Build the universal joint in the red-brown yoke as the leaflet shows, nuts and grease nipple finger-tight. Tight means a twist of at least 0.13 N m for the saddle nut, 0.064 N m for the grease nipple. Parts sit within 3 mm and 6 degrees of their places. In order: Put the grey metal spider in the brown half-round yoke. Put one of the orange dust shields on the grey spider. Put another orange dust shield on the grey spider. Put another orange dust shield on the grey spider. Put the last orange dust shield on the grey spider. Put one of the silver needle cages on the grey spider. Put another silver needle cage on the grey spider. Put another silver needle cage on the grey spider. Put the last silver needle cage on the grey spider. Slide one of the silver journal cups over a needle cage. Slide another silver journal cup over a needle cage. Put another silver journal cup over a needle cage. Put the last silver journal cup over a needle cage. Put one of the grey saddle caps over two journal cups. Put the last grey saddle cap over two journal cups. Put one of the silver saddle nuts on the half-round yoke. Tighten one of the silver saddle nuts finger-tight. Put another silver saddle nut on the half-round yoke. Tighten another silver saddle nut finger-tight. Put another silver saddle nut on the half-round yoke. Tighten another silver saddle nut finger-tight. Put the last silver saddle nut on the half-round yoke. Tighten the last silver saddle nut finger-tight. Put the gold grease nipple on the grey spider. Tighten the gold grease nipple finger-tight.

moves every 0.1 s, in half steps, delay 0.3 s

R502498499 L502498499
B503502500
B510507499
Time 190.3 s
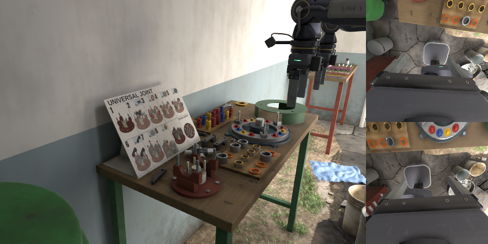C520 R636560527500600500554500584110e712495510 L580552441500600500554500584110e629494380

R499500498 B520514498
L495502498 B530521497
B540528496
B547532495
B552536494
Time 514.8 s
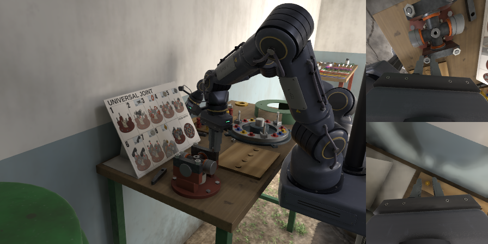C520 R496622592445583505508500600027e601545574 L529602469500600500456500590016e554506404

L504498499500622500500e466542476
L504498499500622500500
L503498497500624500500e462550477
L503498497500626500500
L501498497500624500500e462554482
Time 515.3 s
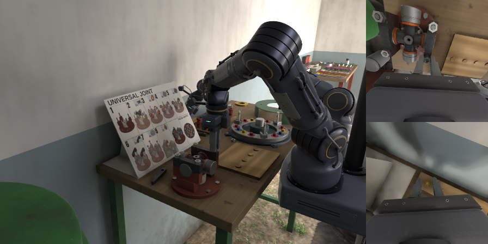C520 R496622592445583505508500600027e601545574 L529602469500600500559500581016e547514398

L501498497500622500500
L501498497500624500500e464558487
L501498497500626500500
L501498497500624500500e468558492
L501498497500622500500
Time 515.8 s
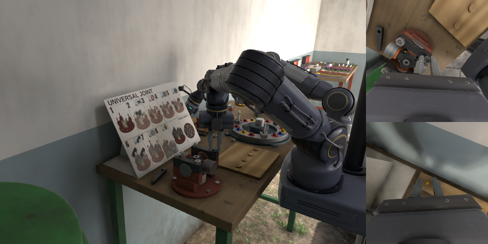C520 R496622592445583505508500600027e601545574 L529602469500600500599500484016e538527392

L501498497500624500500e471556497
L501498497501622502500
L501498497500626500500e475554502
L501498497500624500500
L501498497500598500500
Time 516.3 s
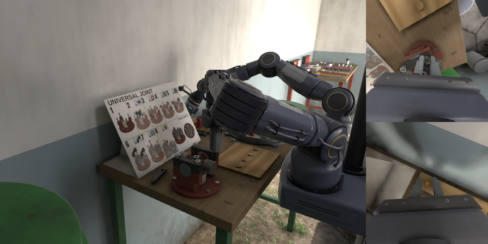C520 R496622592445583505508500600027e601545574 L529602469500600500531500405016e531541390

L501498497501550502500
Le494514502
hold
hold
hold
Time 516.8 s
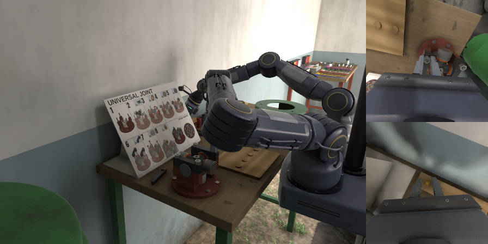C520 R496622592445583505508500600027e601545574 L529602469500600500455500411016e527551390

L501498497500500500510
L501498497500500500508
hold
hold
L502498499500498500500
L503500501
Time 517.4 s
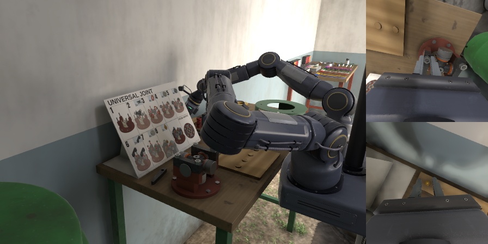C520 R496622592445583505508500600027e601545574 L529602468500600500455500411017e526552390

L503500501500472500500
L503500501500428500500
L504498501500392500500e517454500
L504498501500380500500
L502498499500376500500e522450503
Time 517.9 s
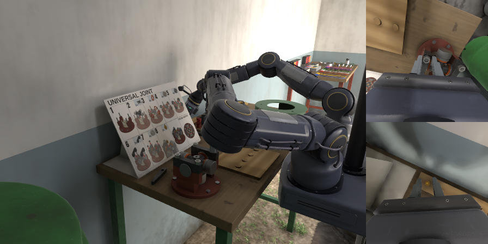C520 R496622592445583505508500600027e601545574 L529602468500600500468500405024e526551390

L502498499500376500500
L502498499500378500500e524450507
L502498499500378500500
L502498499500378500500e526452512
L502498499500374500500
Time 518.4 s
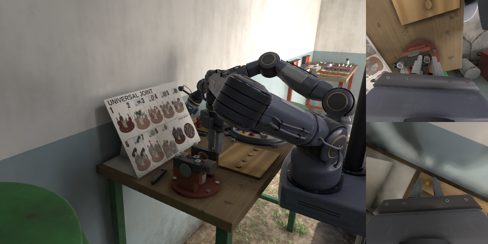C520 R496622592445583505508500600027e601545574 L529602468500600500567500426024e532538390

L503498501500378500500e527452516
L503498501500376500500
L504498499500378500500e528454520
L504498499500378500500
L502498499500378500500e529460522
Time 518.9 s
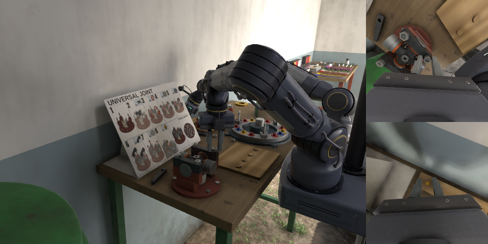C520 R496622592445583505508500600027e601545574 L529602469500600500597500525024e540524393

L502498499500376500500
L502498499500376500500e527468522
L502498499500376500500
L503498501500378500500e521476522
L502498499501380502500
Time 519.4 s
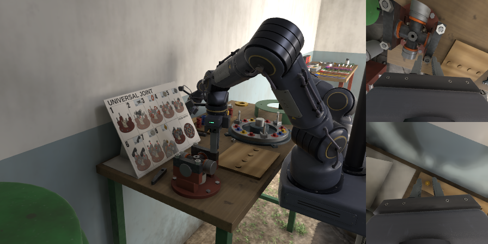C520 R496622592445583505508500600027e601545574 L529602468500600500522500598024e548513399

L502498499501380502500e517480517
L502498499500378500500
L502498499500378500500
L502498499500376500500e512488515
L504498499500402500500
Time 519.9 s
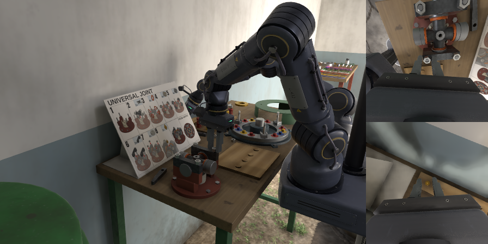C520 R496622592444583505508500600027e601545574 L529602468500600500424500565024e555505405

L502500499500448500500
hold
hold
hold
L502498499500502500485
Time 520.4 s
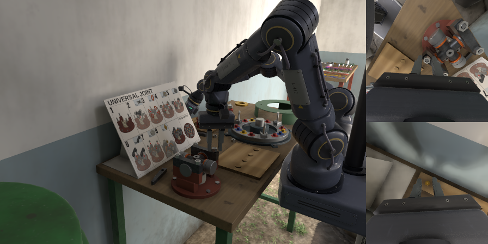C520 R496622592445583505508500600027e601545574 L529602468500600500400500493024e558502408

hold
hold
hold
hold
hold
L502498499501526502500
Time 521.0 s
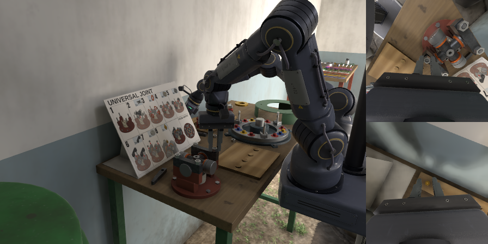C520 R496622592445583505508500600027e601545574 L529602468500600500400500494016e558503408

L502498499501572502500
L502498499500608500500e485516486
L502498499500620500500
L502498499500622500500e478520480
L502498499500624500500
L502498499500622500500e473526478
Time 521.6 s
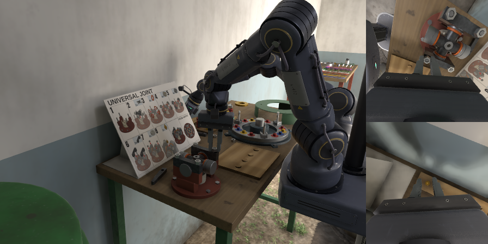C520 R496622592445583505508500600027e601545574 L529602468500600500407500537016e556504406

L502498499500622500500
L502498499500624500500e470534475
L502498499500622500500
L504498499500624500500e465542474
L504498499500626500500
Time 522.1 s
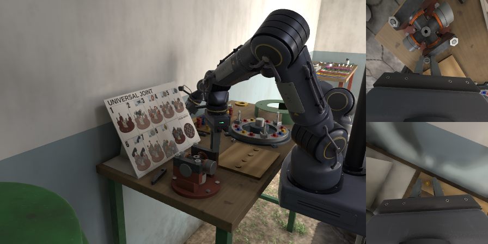C520 R496622592445583505508500600027e601545574 L529602469500600500490500599016e551509401

L503498497500624500500e462548477
L501498497500622500500
L501498497499622498500e462554484
L501498497499624498500
L501498497500624500500e466558487
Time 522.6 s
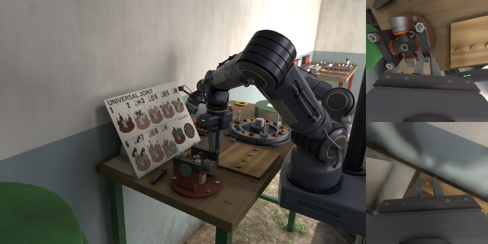C520 R496622592445583505508500600027e601545574 L529602469500600500584500554016e543519395

L501498497500622500500
L501498497500624500500e468556492
L501498497500622500500
L501498497500622500500e473554497
L501498497500624500500
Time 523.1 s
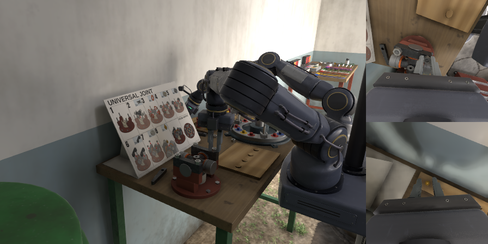C520 R496622592445583505508500600027e601545574 L529602469500600500587500451016e535533391

L501498497500624500500e475554502
L501498497501624502500
L501498497500598500500
L501498497500552500500
Le494512502
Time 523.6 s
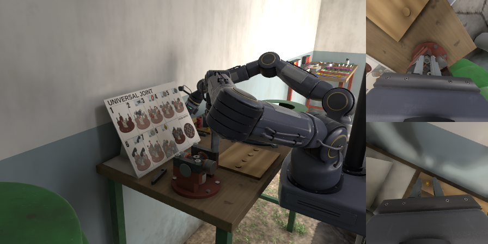C520 R496622592445583505508500600027e601545574 L529602469500600500497500400016e528546390

hold
hold
hold
L501498497500500500510
L501498497500500500508
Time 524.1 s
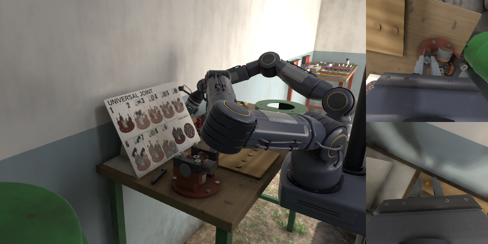C520 R496622592445583505508500600027e601545574 L529602469500600500454500411016e526552391

hold
hold
hold
hold
L503500501500474500500
L503500501500430500500
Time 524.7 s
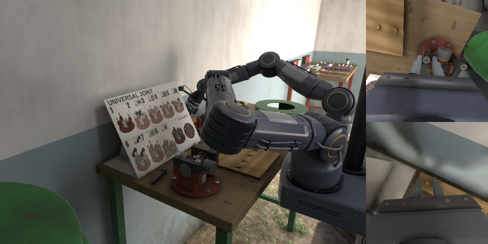C520 R496622592445583505508500600027e601545574 L529602468500600500454500411026e526552390

L504498501500396500500e517458500
L504498501500384500500
L502498499500382500500e520454502
L502498499500382500500
L502498499500382500500e522454507
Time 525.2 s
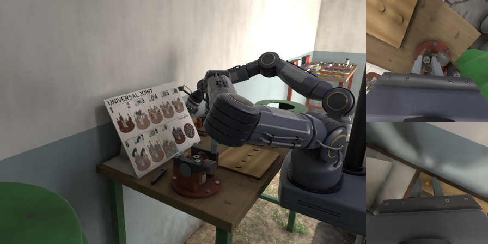C520 R496622592445583505508500600027e601545574 L529602468500600500494500400024e528546390

L502498499500384500500
L503498501500382500500e523452511
L503498501500382500500
L504498499500380500500e527452516
L502498499500380500500
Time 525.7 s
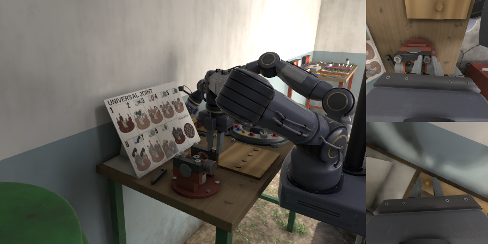C520 R496622592445583505508500600027e601546574 L529602468500600500583500445024e534534391

L502498499500380500500e528456520
L502498499500384500500
L504498499500382500500e527460522
L502498499500384500500
L502498499500382500500e525466523
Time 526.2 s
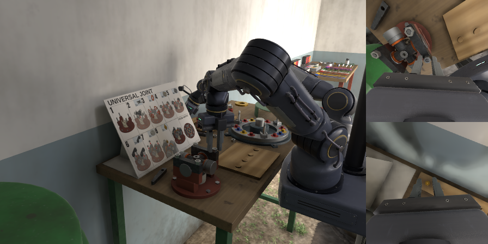C520 R496622592445583505508500600027e601545574 L529602468500600500590500545024e542521395

L502498499500382500500
L502498499500382500500e523472522
L503498501500380500500
L503498501500406500500
L502498499500452500500
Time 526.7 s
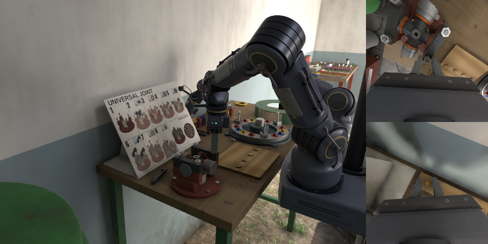C520 R496622592445583505508500600027e601545574 L529602468500600500507500600024e550511400

hold
hold
hold
L504498499500500500485
hold
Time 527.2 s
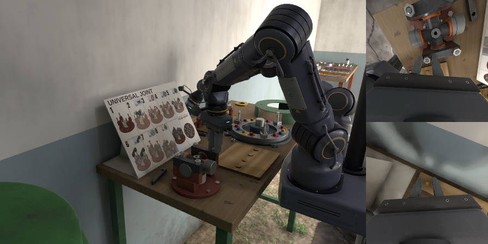C520 R496622592445583505508500600027e601545574 L529602468501600500446500584024e554506404

hold
hold
hold
hold
L502500499500526500500e489512493
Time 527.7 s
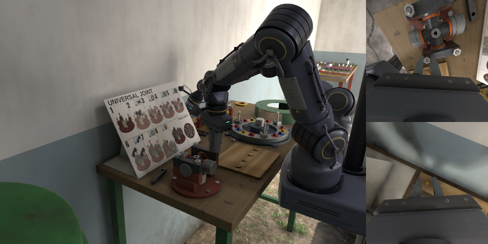C520 R496622592445583505508500600027e601545574 L529602468501600500446500584016e554506404

L502500499500572500500
L502500499500608500500e474528480
L504500499500622500500e468534475
L504500499500622500500
L504500499500622500500e465540474
L504500499500624500500
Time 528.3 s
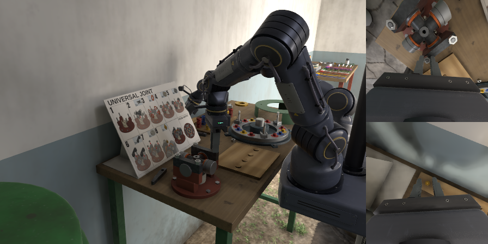C520 R496622592445583505508500600027e601545574 L529602469500600500496500600016e551509402

L503500497500626500500e462550475
L503500497500624500500
L503500497500620500500e463554479
L501500497500622500500
L501500497500622500500e463558485
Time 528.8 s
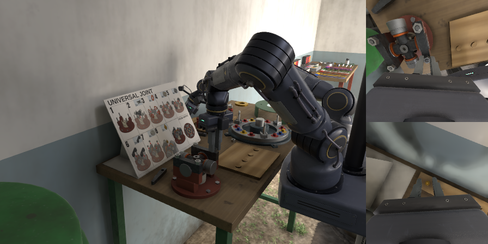C520 R496622592445583505508500600027e601545574 L529602469500600500587500549016e543519396

L501500497500622500500
L501500497500622500500e469556492
L501500497500624500500
L501500497500624500500e471558497
L501500497500624500500
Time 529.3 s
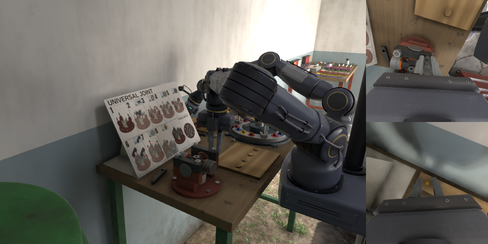C520 R496622592445583505508500600027e601545574 L529602469500600500585500447016e535532391

L501500497500622500500e473556503
L501500497500622500500
L501500497500622500500e479552505
L501500497500598500500
L501500497500550500500
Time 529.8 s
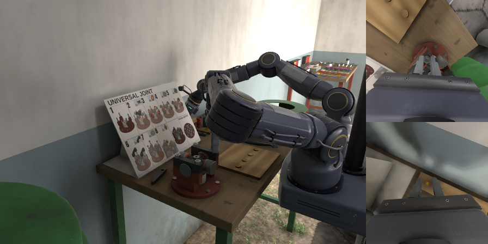C520 R496622592445583505508500600027e601545574 L529603469500600500493500400016e529546390

hold
hold
hold
L501498497498514501500
L501498497498524501500e499496503
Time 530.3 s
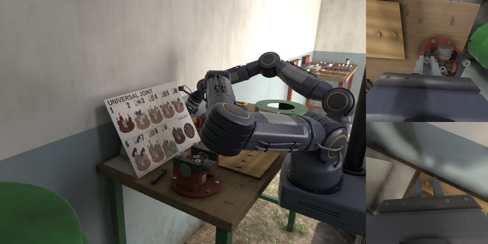C520 R496622592445583505508500600027e601545574 L529603469500600500442501418016e526553391

L501498497501520502500
hold
hold
R502498499500500500493 L501500497498502501510
L501500497498502501507
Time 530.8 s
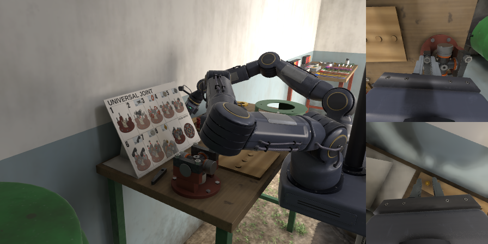C520 R496622592445583505508500600027e601545574 L529603469500600501434501425017e526553391

hold
hold
hold
hold
L503496501
R502504499 L503492501
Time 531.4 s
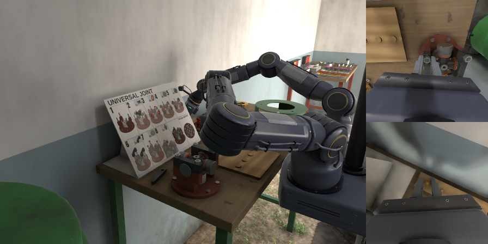C520 R496622592445583505508500600020e601545574 L529603468500600500433500425024e526553390

R502510499 L504486501
R504518499 L504474499
R504522501 L502464499e511464502
R504518501 L502466499e515456501
R503510501 L503474501e515460501
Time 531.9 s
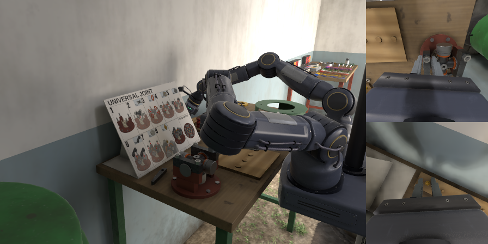C520 R496623592445583505508500600020e600546574 L529601468500600500433500426024e526552391

R502504499498498501500 L503486501
L502494499
R502498499500500500500
hold
hold
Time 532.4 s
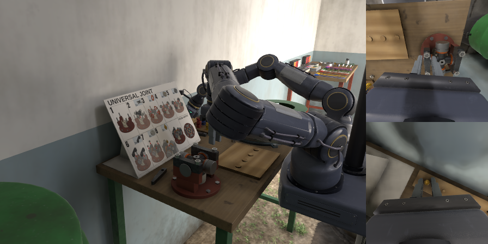C520 R496627592445583504508500600020e600548575 L529595468500600500433500426024e529544391

R502498499500500500480
hold
hold
hold
hold
hold
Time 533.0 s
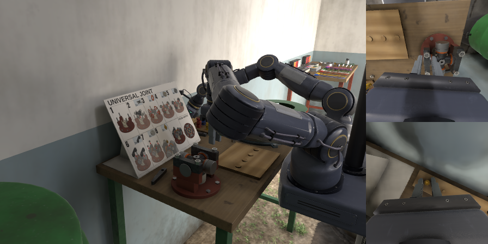C520 R496627592445583504508500600020e600548574 L529595468500600500433500426024e529544390

L502498499500498500500
R502494499 L499498496500486500500
R502486499 L493498492500468500500
R504472499 L485498486500442500500
R508460499 L476500481500418500500
R518446498 L471500478500402500500e529468486
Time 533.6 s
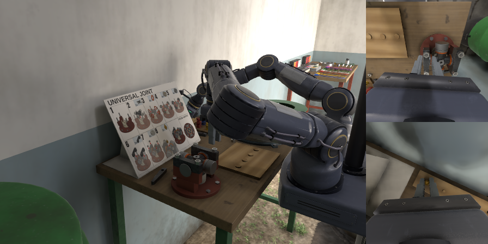C520 R496627592445583504508500600012e600548574 L529595468500600500438500422024e530543390

R534436494 L470500476500396500500e528468488
R560432483 L470498476500396500500e529466492
R580432468500498500500 L470498476500394500500e530462496
R583440441499494498500 L470498476500396500500e527464499
R576446416499488498500 L470498476498396501500e525464504
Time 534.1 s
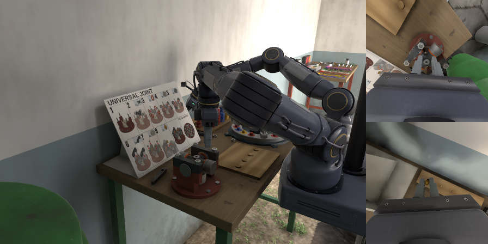C520 R501615591444583505508500600012e604540574 L522595463500600500511500401024e536536386

R562452393499480496500 L469500477498396501500e525464506
R547458382501474496500 L470500476501396502500e524466508
R531462370501470496500 L469500477501394502500e522468509
R520466366501470496500 L470500476500394500500e519470512
R512472366499470496500 L470500476500396500500e516474516
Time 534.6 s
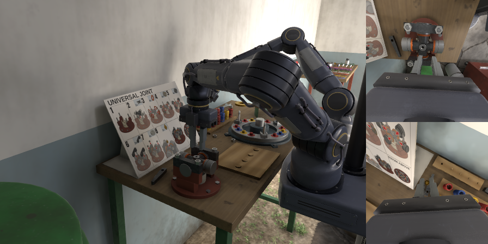C520 R519601572445584499498500600012e621519570 L513595457500600500586500450024e544526386

R507474364499468498500 L469498477500396500500e514476516
R503480365499468498500 L470498476500398500500e510478516
R499480365498470501500 L470498476498396501500e508480516
R496484368498470501500 L471500478498396501500e503484516
R492486363498470501500 L471500478500394500500e503488516
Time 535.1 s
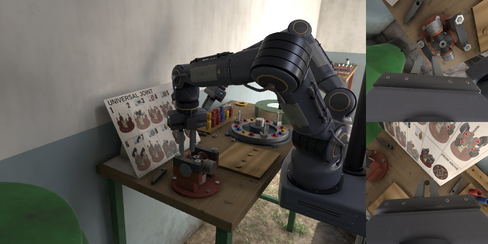C520 R523593537450585485471500596012e623512563 L505595451500600500591500540024e549519389

R489490366498470501500 L471500478500400500500e500490513
R486492365497470503500 L473498478501406502500e500492513
R484494366498470505500 L479498484500428500500e499494509
R482500364498470505500 L490498489500452500500e498498507
R481510369497476503500 L497498497500478500500e497500503
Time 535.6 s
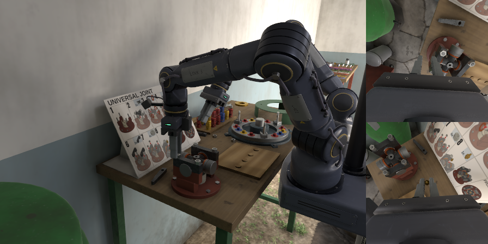C520 R520590503456585472447501585012e612512555 L496596445501600500524500597024e550515393

R482520377497482503500
R486532399499490503500
R490540429 L503498501498500501500
R496534463
R500522487
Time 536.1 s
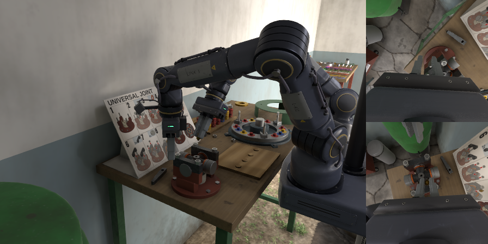C520 R514593469461583461430500571012e596518542 L494596443501600500495500600024e551514394

hold
R503502501
L504498499
hold
hold
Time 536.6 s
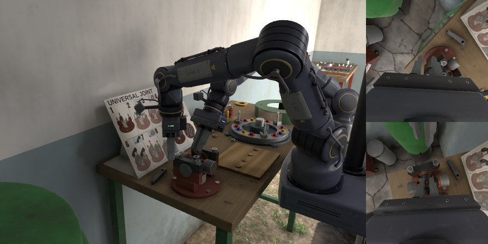C520 R513599462460583461430500571012e591521534 L494596443500600500494500600024e550514394

hold
R503498503
L505498502
hold
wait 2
R504502501
